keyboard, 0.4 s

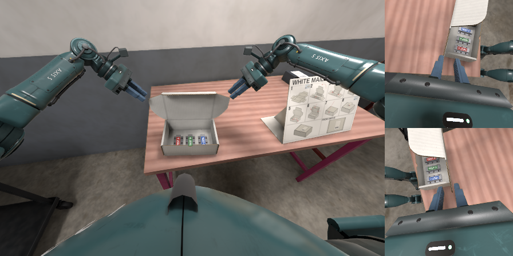R 167 292 469, -62 78 2, -5 -6 100, 26. L -202 292 450, 63 77 6, 6 3 -100, 26. Base. Head -3 47. Camera 521, 0 73 68, 100 0 0

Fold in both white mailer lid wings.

L> w2 i1 j1
